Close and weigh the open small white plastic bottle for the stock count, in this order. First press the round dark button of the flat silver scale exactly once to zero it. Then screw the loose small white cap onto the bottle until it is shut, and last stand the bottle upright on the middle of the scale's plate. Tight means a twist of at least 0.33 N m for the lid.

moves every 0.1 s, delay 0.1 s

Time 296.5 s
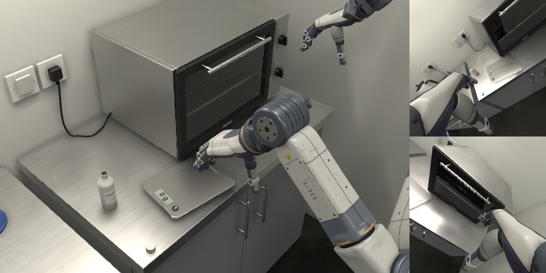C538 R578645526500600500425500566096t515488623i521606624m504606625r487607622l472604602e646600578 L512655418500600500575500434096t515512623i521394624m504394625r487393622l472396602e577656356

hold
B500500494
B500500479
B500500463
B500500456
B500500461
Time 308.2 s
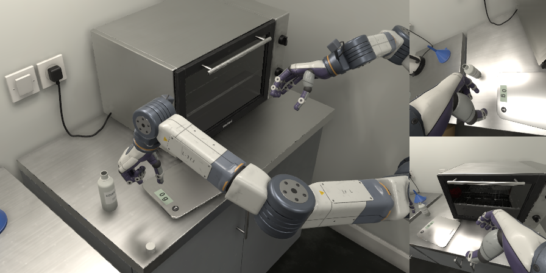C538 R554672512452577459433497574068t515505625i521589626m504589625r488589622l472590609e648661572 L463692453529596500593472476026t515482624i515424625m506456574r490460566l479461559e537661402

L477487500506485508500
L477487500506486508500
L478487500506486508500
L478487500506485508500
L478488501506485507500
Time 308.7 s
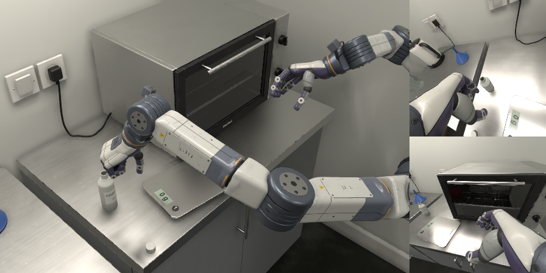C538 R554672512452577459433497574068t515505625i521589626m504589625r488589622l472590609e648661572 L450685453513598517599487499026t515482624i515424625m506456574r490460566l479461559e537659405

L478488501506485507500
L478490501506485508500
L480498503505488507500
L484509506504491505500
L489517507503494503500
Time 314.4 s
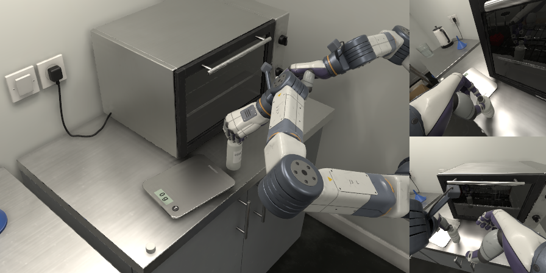C538 R554672512452577459433497574068t515505625i521589626m504589625r488589622l472590609e648661572 L519694496491595530596500529005t515469624i517442625m507455563r490458556l478458551e540652406

hold
L500501500
hold
Lt503484495i501515495r500499500
Lt502488496i501511496
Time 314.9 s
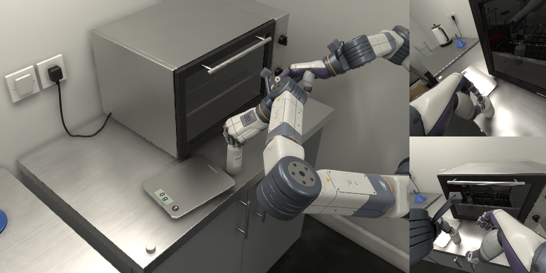C538 R554672512452577459433497574068t515505625i521589626m504589625r488589622l472590609e648661572 L519697496491595530596500528005t515469624i517442625m507455563r490458556l478458551e539653406

Lt501496499i501504499
Lt499501500i501499500r500501500
Lt499503500i500497500
Lt499505500i500496500
Lt500515500i500484499m500501505r500502503l501502502
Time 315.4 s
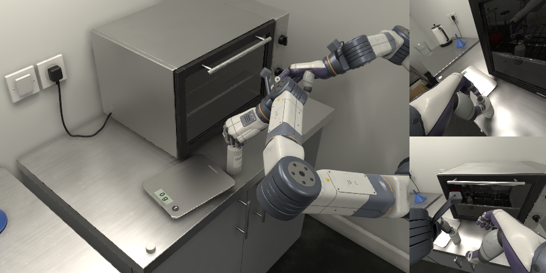C538 R554672512452577459433497574068t515505625i521589626m504589625r488589622l472590609e648661572 L519697496491595530596500528009t515471624i516439626m507455563r490458556l478458551e539653406

Lt500510500i499486499m500501504r500501506l500501503
Li499491500m500502507l500502505
Lm500500506r500500503l500501504
Lm500500506r500500502l500500502
R500501500 L500498499r500500502l501500502
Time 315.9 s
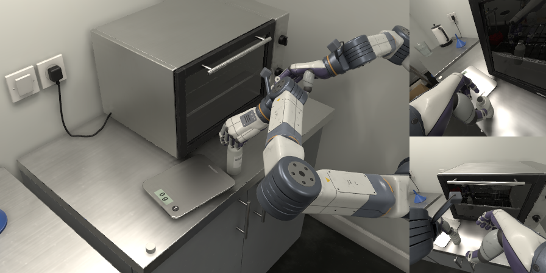C538 R554672512452577459433497574068t515505625i521589626m504589625r488589622l472590609e648661572 L519697496491595530596500528026t515482624i515425625m507457572r490460562l478461556e539653406

R498504501498500502500 L501484495r500500502
R496509501497500504500 L501469490500502500500r500500502l500500502
R495513501495500506500 L494468480499507500500r500500502l500500502
R495515501494499507500 L484478471497512501500
R493517501494499508500 L476494467496515502500
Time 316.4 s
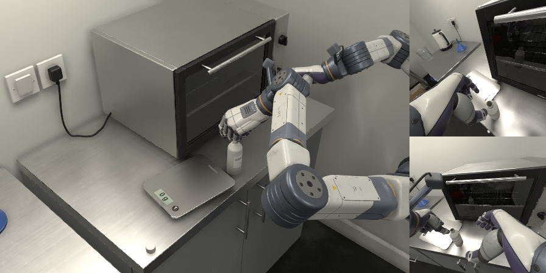C538 R552676513447572455433497574068t515505625i521589626m504589625r488589622l472590609e649666574 L518686490493595530598501522026t515482624i515425626m507457574r490460566l478461559e541653401

R492518501494500508500 L473505467496518502500
R493518502493500508500 L472511468495519502500
R493518502493499509500 L473511468495519502500
R493518502493499509500e505526505 L473511468495519502500
R493518502493500508500e504527504 L472511467495519503500
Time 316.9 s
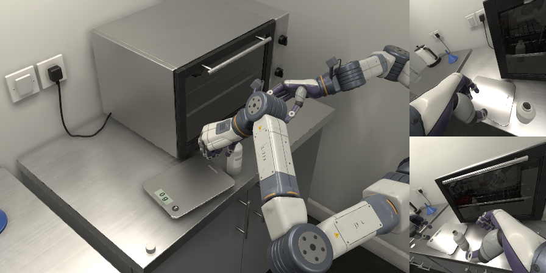C538 R548684513438557447433496574068t515505625i521589626m504589625r488589622l472590609e650680577 L505689473499597524599504489026t515482624i515425626m507457574r490460566l478461560e544675384

R493518502493500508500 L472511467496519503500
R492517502493500509500 L473511468495519502500e509527489
R493518502493500509500 L473511468495519502500e509521491
R493518502494499508500 L473511468495518503500e507516494
R492519502494499508500 L473511467496519503500
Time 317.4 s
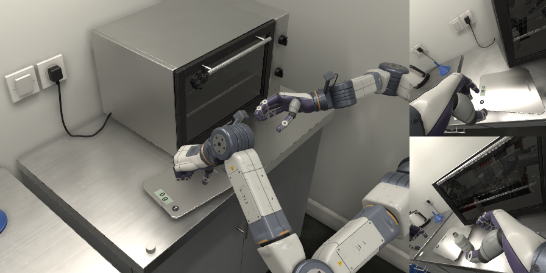C538 R544693514431540440433495574068t515505625i521589626m504589625r488589622l472590609e652696578 L490695455502599516590505456026t515482624i515425626m507457574r490460566l478461560e548692378

R491519502493500508500 L472511467495519502500
R491518501493500508500 L472510468495519502500
R491518499493500508500 L473510468495519503500
R487515494495500507500 L473511468495519503500
R484512489497500504500 L474512468495518502500
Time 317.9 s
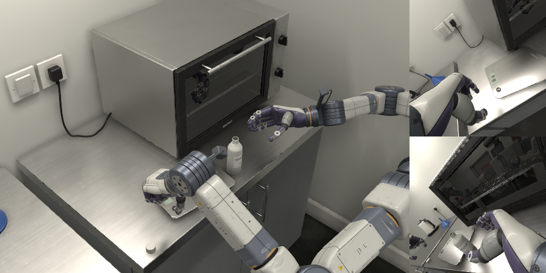C538 R539702514427523436433494574068t515505625i521589626m504589625r488589622l472590609e654714574 L476700438502600507570503428026t515482624i515425626m507457574r490460566l478461560e549695378

R484508488498500502500e487510486 L475512469495517502500
R486505488e487504488 L478514473496516502500
R488503490e488501490 L486518483497510502500
R491502493 L494521493499504501500
R495502496 L499515499
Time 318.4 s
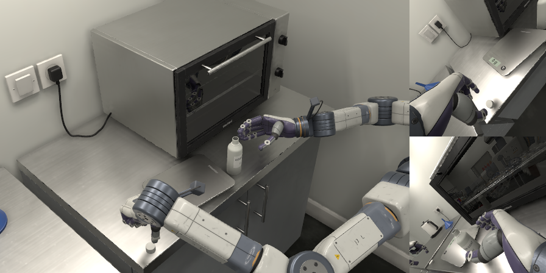C538 R532705508427520435433494574068t515505625i521589626m504589625r488589622l472590609e648720567 L466708425500600500550500413026t515482624i515425626m507457574r490460566l478461560e547689379

hold
hold
L500500500
hold
hold
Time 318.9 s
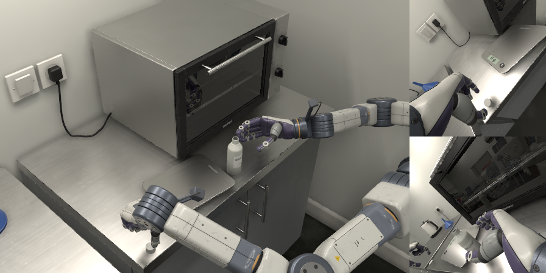C538 R531705507426520435433494574068t515505625i521589626m504589625r488589622l472590609e647720566 L466711425500600500550500413026t515482624i515425626m507457574r490460566l478461560e547691379

hold
R492501494t500502500i500497500m500495500r500495500l500495500 L500508501t500496500i500504499
R484503487 L499517502t501485498i501515497m500500498r500500498l501500498
R479505482501500500500t500502500i500496500r500496500e481495485 L498523501t500494499i500506499m499500500r500500499l501500500
R479506482t500503500i500497500e481488488 L498522500t499503501i499496501r500500501
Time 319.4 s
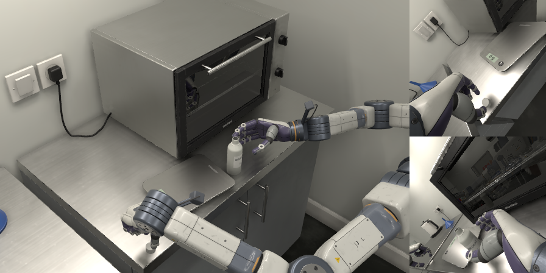C538 R527706504427520435433494574063t515507625i521586626m504584625r488585622l472585609e644721563 L466715425500600500550500413013t516473623i516434624m507457573r490460565l479461559e548692379

R483505486e484485492 L500519500r500500501l500500501
R488503490e487486494 L501514500500500501500t500505501m500500501
R493501494t500508500i500496500m500497500e493491497 L500508500
Rt500501500i500499500m500499500e497496499
Rt501510499i500494500m500497500
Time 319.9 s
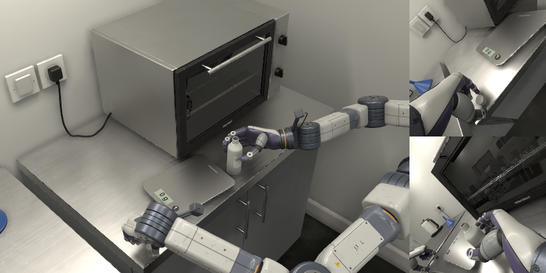C538 R520708498426520435433494574054t515513625i521582626m504582625r488584622l472585609e637715559 L465723425500600500549500413022t515480624i515427625m506457574r490460566l479461560e549695378

Rt500497500i500502500m500501500 Li500499500
Rt500496500 L500500500
Rt499504500i500495500m500495500r500495500l500494500 Lt500489500i500510500
Rt500504500i500496500m500495500 Lt500488498i501511498m500500499r500500499l500500499
Rt500504500i500495500m500495500r500495500l500494500 Lt502473492i504526492m500500497r500500497l500500497
